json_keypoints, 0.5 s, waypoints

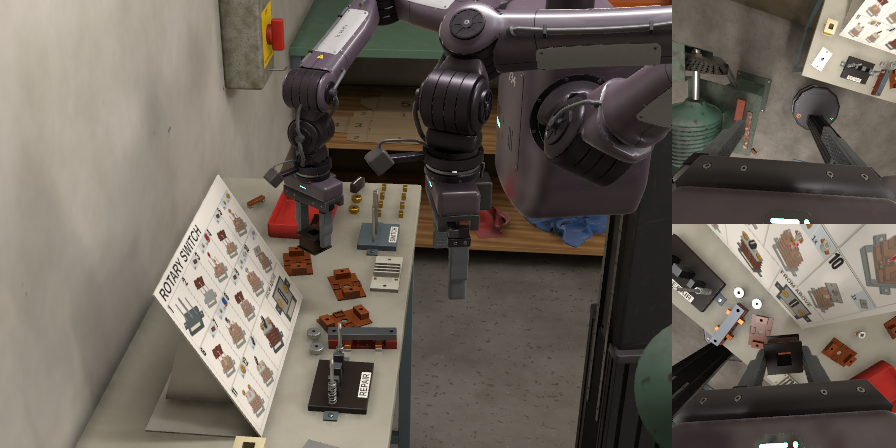R 435 -206 167, 0 0 -100, 66 -75 0, 48. L 285 386 446, 0 0 -100, 0 -100 0, 110. Base. Camera 468 1434 1068, -4 -88 -47, -100 5 -2
{"right": {"points": [434.7, -206.7, 286.6, 412.4, -180.8, 166.7, 457.3, -231.6, 166.5]}, "left": {"points": [285.5, 386.8, 566.0, 285.4, 321.5, 446.2, 285.3, 451.5, 445.8]}, "base": [0.0, 0.0, 0.000]}

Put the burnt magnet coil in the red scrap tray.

{"right": {"points": [453.5, -400.8, 250.4, 447.6, -370.2, 130.4, 460.6, -431.4, 130.5]}, "left": {"points": [285.5, 386.0, 566.2, 285.3, 320.7, 446.4, 285.3, 450.7, 446.1]}, "base": [0.1, 0.1, 0.000]}
